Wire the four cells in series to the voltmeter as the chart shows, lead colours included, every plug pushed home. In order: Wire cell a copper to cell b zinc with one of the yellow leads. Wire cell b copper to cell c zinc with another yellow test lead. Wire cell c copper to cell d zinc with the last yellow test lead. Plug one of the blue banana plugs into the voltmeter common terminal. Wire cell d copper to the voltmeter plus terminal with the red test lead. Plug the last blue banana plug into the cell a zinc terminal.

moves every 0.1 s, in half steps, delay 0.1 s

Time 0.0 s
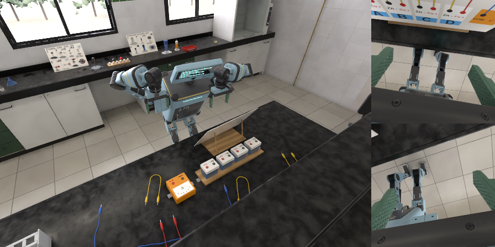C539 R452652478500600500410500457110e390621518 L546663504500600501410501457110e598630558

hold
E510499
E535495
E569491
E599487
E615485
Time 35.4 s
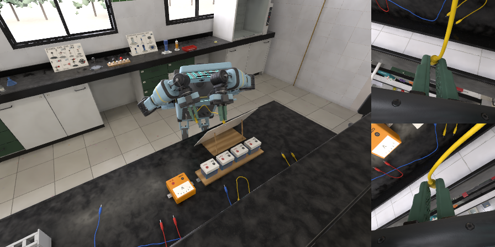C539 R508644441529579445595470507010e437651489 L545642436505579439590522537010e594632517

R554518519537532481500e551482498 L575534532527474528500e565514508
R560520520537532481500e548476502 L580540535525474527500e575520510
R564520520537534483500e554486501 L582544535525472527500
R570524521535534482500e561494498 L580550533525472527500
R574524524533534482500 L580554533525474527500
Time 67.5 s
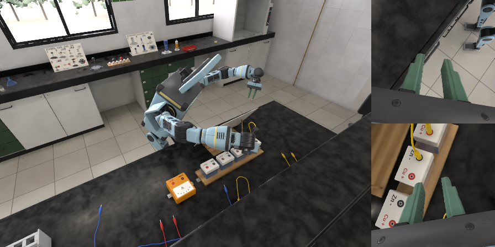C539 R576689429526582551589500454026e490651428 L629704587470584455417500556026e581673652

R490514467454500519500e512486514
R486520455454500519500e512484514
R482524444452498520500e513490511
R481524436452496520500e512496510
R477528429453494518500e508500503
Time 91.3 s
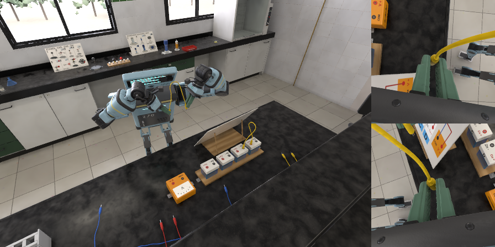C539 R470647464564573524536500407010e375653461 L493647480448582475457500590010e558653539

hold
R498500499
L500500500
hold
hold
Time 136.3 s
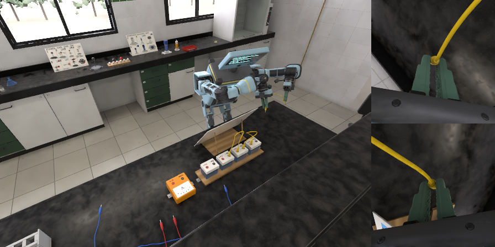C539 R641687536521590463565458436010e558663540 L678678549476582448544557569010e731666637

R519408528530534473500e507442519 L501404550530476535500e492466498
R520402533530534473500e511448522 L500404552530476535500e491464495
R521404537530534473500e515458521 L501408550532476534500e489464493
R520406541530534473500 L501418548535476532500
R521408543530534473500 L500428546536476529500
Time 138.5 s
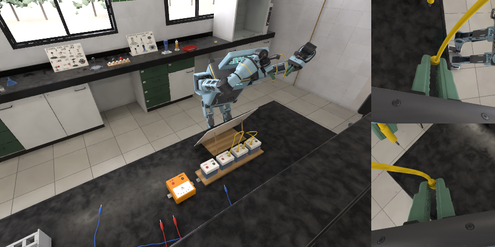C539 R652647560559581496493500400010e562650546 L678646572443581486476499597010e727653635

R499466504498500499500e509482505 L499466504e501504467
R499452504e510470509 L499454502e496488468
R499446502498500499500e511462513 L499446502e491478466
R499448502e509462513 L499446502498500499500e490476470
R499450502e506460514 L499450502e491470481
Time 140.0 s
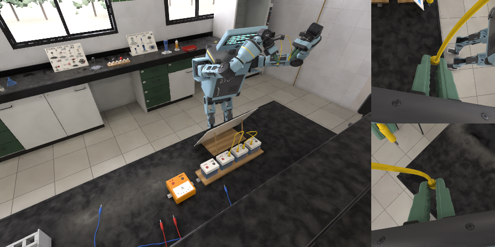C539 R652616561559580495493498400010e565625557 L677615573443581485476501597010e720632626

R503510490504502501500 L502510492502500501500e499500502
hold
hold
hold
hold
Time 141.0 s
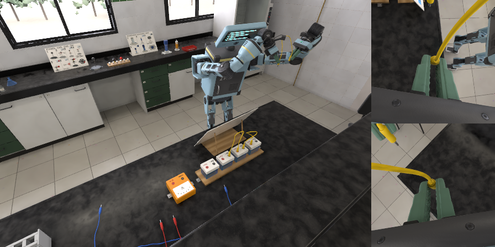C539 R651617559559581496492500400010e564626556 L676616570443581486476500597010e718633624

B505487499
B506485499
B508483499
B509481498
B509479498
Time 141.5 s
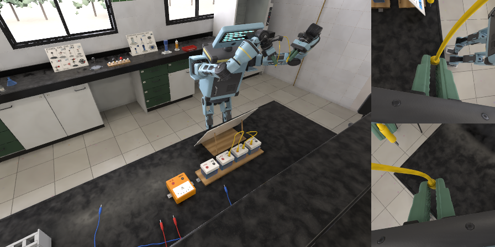C539 R643617552559581495492500400010e556626550 L668616564443581486477500597010e711633618

B510476498
B511474497
B512473497
B512471497
B513469497
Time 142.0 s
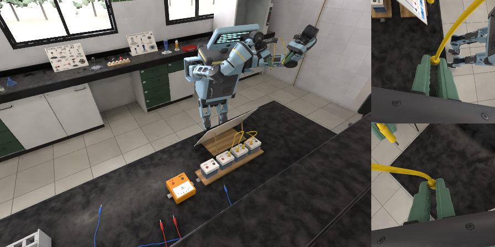C539 R630617542559581495491500400010e543626541 L655616553442581487478500597010e699633607

B514467497
B515466497
B515465497
B516464497
B516463496
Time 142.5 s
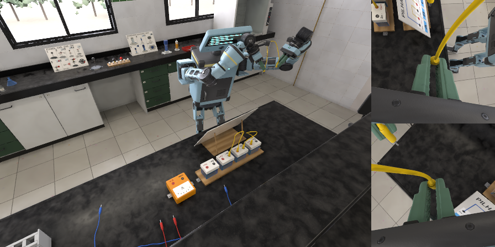C539 R613617528559581494490500401010e526626529 L639616539442581487479500598010e683633593

B516462496
B517461496
B517460496
B517460496
B517460497
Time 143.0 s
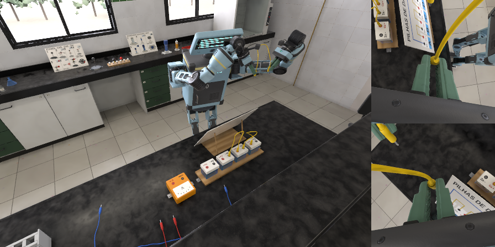C539 R595617515559581493488500401010e507626515 L621616526442581488480500598010e664633577

B518459497
B518459496
B518460496
B517460496
B517460496
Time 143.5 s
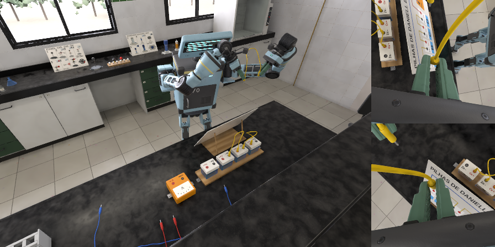C539 R573617498558581492487500401010e486626501 L599616508442581489482500598010e644633560

B516461496
B516462496
B516463497
B516464497
B516465497
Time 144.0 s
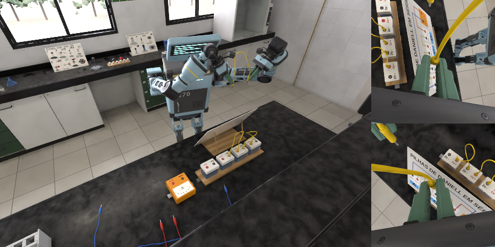C539 R555617486558581492486500401010e467626488 L581616496442581490483500598010e626633546

B515466497
B514467497
B513469497
B512471497
B512473497
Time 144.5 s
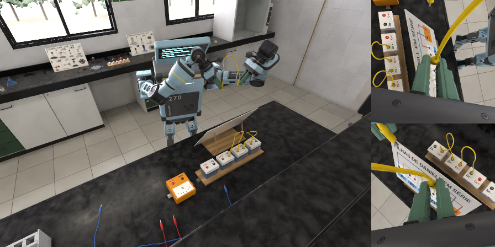C539 R538617474558581491484500401010e450626478 L564616483442581490484500599010e610633533

B511474497
B510476498
B509478498
B508481498
B508483498
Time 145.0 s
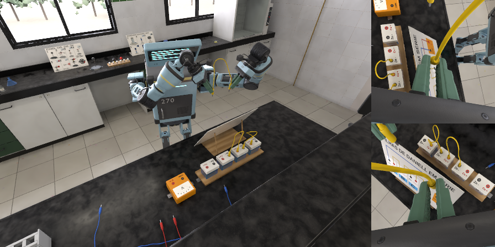C539 R524617464558581490483500401010e438626470 L551616474442581491485500599010e598632524

B507485499
B505488499
B504490499
B503492499
B502495500
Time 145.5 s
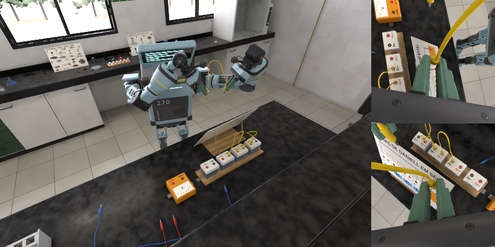C539 R519617461558581490483500401010e432626467 L545616470442581491485500599010e592632520

B501498500
hold
hold
hold
hold
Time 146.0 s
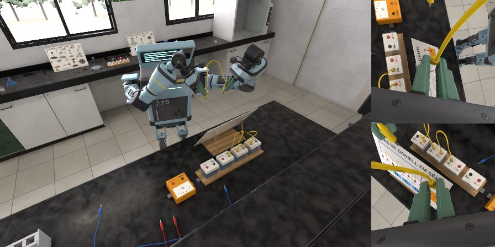C539 R518617460558581490483500401010e432626466 L545616469442581491485500599010e592633520

hold
hold
hold
R504522468494500511500e493484503 L492534474499496506500e512514514
R507546434489500518500e499480506 L485568447498492512500e516534515
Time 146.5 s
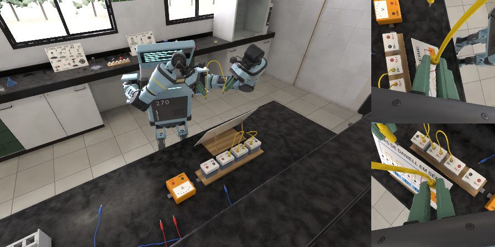C539 R518618458556582489483498401010e431625466 L544619468441580490484500599010e593633521

R511560415491500515500 L490584429500492510500e506542499
R515564413495500507500 L500582421
R511568413498500502500 L506576418500498498500
R511560417499500496500 L513568417499500494500
R509562424501500492500 L520560420500502490500
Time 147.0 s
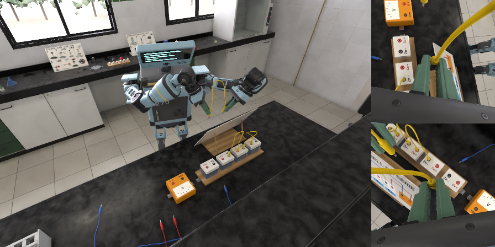C539 R522637433551585486484494401010e433630466 L544642445439579489481500598010e590642515

R510562431502500488500 L526554423502504486500
R507560446505500485500 L528548432501506480500
R505554462507500483500 L526542446502508476500
R501534482504500489500 L515524470501506482500
hold
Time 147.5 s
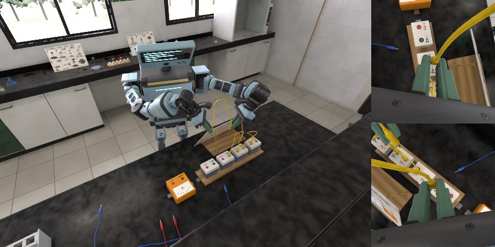C539 R523650422560579490484500401010e432641463 L550652431451587494487499599010e580640503

hold
hold
L500500498
R500502498
Le503488505
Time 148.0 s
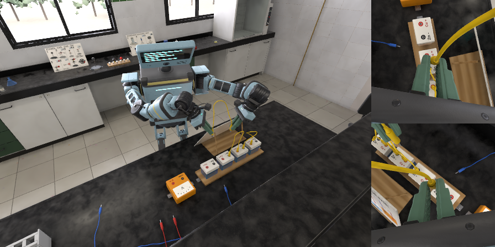C539 R524650423560579490484500401010e432641463 L550652431451587494487500599010e580640503

Le506478511
Le508472514
L500500500e508470514
Le506472511
Le504470511
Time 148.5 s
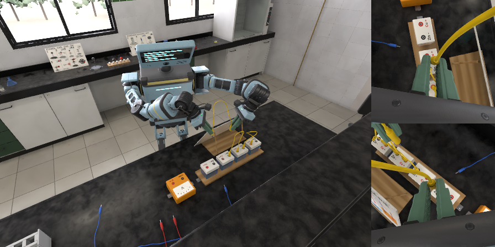C539 R524650423560579490484500401010e432641464 L550652431452587494487500599010e582633507

Le504468513
Le502470511
Le500470510
L498498500e498468510
Le496470510
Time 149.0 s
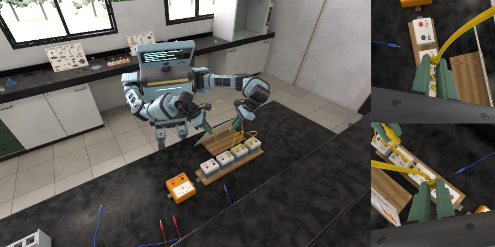C539 R524650423560579490484499401010e432641463 L550652431452587493486500599010e582624510

Le495470507
L500498500e493468507
Le492470509
Le490468508
L500502500e489470506
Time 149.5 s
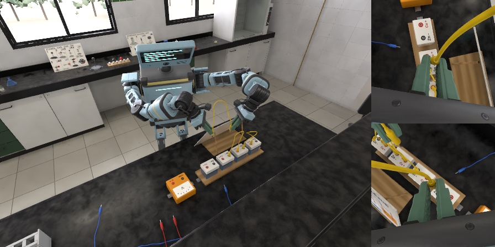C539 R524650423560579490484500401010e432641464 L550652431452587493486500599010e580616512

Le487470504
Le486472502
Le487476502
L500498500500500500500
hold
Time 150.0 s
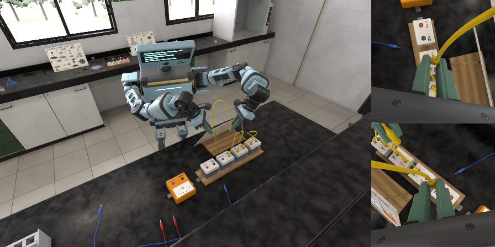C539 R524651423560579490484500401010e432642463 L550652431452587493486500599010e577610512

hold
hold
hold
R498532498496508501500 L504516476500516498500
R497564495491514503500e473542489 L510534453499530494500e449552422
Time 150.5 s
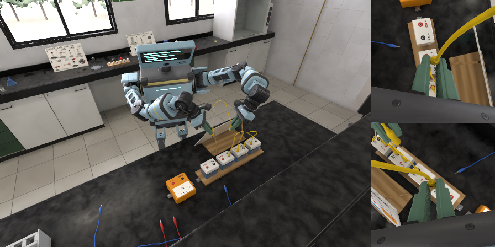C539 R524652423560579487482498402010e431643463 L551652430452588495491501600010e575611509

R497588493491512503500e471556489 L506570452501526494500e460572428
R497590495e477556494 L504596466501514496500e487572459
R502596502 L504612490e518560491
R503590505502498498500 L500606510498498502500e540542517
R502588502504496499500 L496600526498492502500e553532534
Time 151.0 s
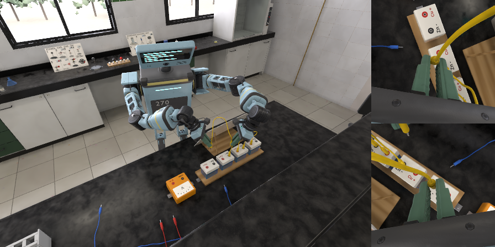C539 R523677422558579482477495403010e425659461 L552677424454589502503500600010e574628500

R502580502504492499500 L492592531499488504500e552526540
R500578502506492499500 L492586533501482504500e548524539
R500566500509492497500 L493566529501476506500e543518542
R502540500 L495538519499482504500
R502516502502496498500 L498514510500492502500
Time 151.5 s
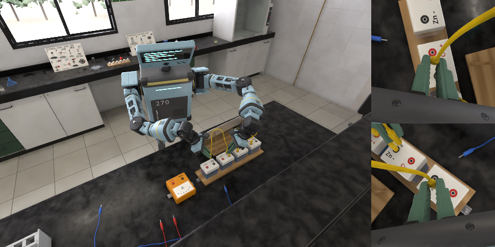C539 R524695423560579490484500401010e424668463 L550697431451587493487500599010e585633510

R500502502500498500500 L500502502
hold
hold
R500500500
hold
R504504499 L496502499
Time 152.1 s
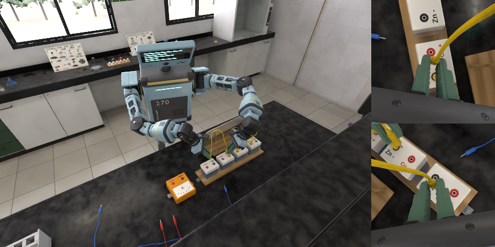C539 R524695423560579491484501401010e424668463 L550697431451587494487500599010e586634511

R515512497 L488510498
R525520496498500502500 L481518495
R527524495 L479520494502500498500
R523520496 L483518495
R513518498 L492516497
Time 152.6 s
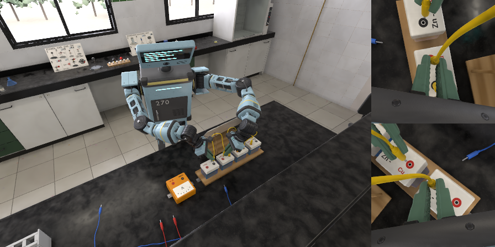C539 R529700422560580490484500401010e431668466 L546701430452587495487499599010e584635508

R504514499 L498514500
R500508498
hold
hold
hold
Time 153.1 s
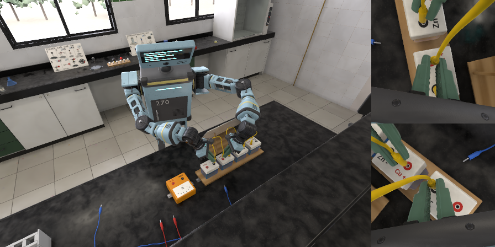C539 R530702422560579490484499401010e431669466 L545703430452587495487499599010e584636508

hold
hold
R500498502
hold
hold
R500500500
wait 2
R498502500
R496504499 L502502500
R496506499 L502506500
R498506500 L500508500
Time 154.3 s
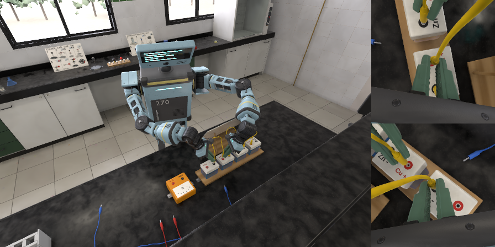C539 R529702422560579490484499401010e431670466 L546703430452587495487499599010e584636508

R500506500 L500506500
R502506498 L498506500
R502508500 L500508500
R500508500 L500510500
R500508500
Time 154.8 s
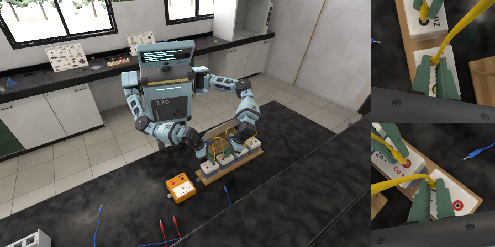C539 R529704422560579490484499401010e431670467 L546705430452587494487499599010e584637508

hold
hold
R502510500501500506500 L502508500498500510500
R502512500 L502512500499500516500
R500514500499500494500 L500514500500500498500e497498495
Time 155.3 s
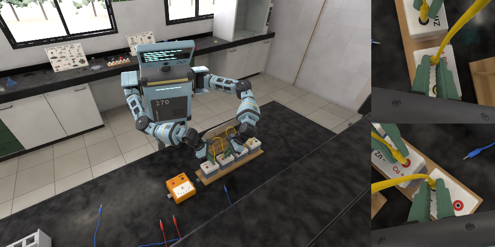C539 R530705422559580489484499401010e432670467 L546705430446584494487499599010e585640508

R498512500497500481500 L496514499503500480500
R500514500501500496500 L496514499501500492500
R504516499505500517500 L500516500500500514500
R502520500503500509500 L500518500499500508500
R498522500498500489500 L496518499502500488500
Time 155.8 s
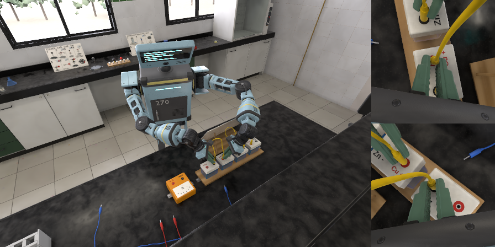C539 R530705422560579489484498401010e431671467 L546706430448585493487500599010e584639508

R500524500501500494500 L496522499504500490500
R502526498506500513500 L498526500501500506500
R504528499504500513500 L498526500
R502524500502500502500 L498522500500500500500
L496522499503500494500
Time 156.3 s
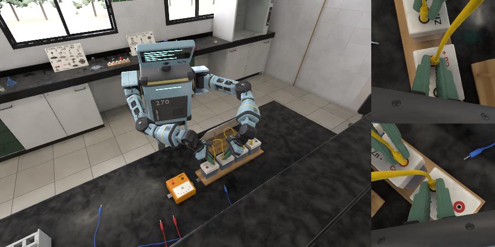C539 R530707422563577488484499401010e430673467 L546708430449586493486500599010e584640508

R502522498503500505500
R500514500503500509500 L498514500503502496500
R500506500503500509500 L500504500503502494500
R498500500 L502500500
R498498500 L502496500e498486502
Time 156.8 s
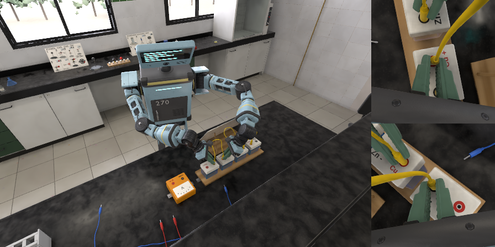C539 R530707422561579489484499401010e431672467 L546708430451587495487499599010e584639507

hold
hold
hold
R498498500500500502516 L502496500500500500516
hold
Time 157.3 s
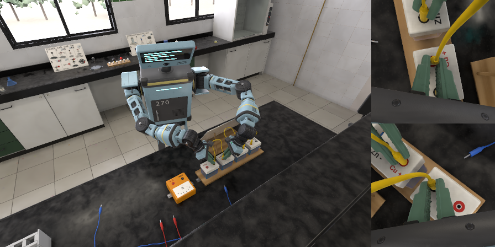C539 R529706422559580489484499401025e431672467 L546707430451587494487499599020e584638507

hold
hold
R487486504 L510488502
R464452508 L528454503
R441428512503500505500e442476472 L542424505498498498500
